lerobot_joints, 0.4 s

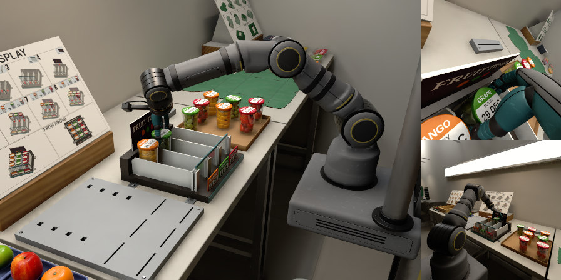R joints -21 44 11 64 -45 83 108, 562 139 894, 0 -2 -100, 36 -93 2, 65, tips 13 0 104, 18 78 106, 3 78 105. Torso joints 456. Base. Camera 8 1035 1401, 37 -82 -45, -91 -42 2
{"j1.pos": -21.1, "j2.pos": 44.0, "j3.pos": 11.1, "j4.pos": 64.2, "j5.pos": -45.5, "j6.pos": 82.8, "j7.pos": 108.4, "grip.pos": 81, "thumb_x.pos": 12.9, "thumb_y.pos": 0.2, "thumb_z.pos": 104.4, "index_x.pos": 18.1, "index_y.pos": 77.6, "index_z.pos": 105.6, "middle_x.pos": 3.3, "middle_y.pos": 77.8, "middle_z.pos": 105.3, "t1.pos": 455.6, "forward.pos": 0.0, "left.pos": 0.0, "turn_left.pos": 0.0}

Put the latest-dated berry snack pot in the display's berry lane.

{"j1.pos": -17.2, "j2.pos": 38.0, "j3.pos": 10.1, "j4.pos": 63.4, "j5.pos": -44.1, "j6.pos": 85.6, "j7.pos": 101.1, "grip.pos": 81, "thumb_x.pos": 13.0, "thumb_y.pos": 0.2, "thumb_z.pos": 104.4, "index_x.pos": 18.1, "index_y.pos": 77.8, "index_z.pos": 105.5, "middle_x.pos": 3.4, "middle_y.pos": 78.0, "middle_z.pos": 105.3, "t1.pos": 455.6, "forward.pos": 0.0, "left.pos": 0.0, "turn_left.pos": 0.0}
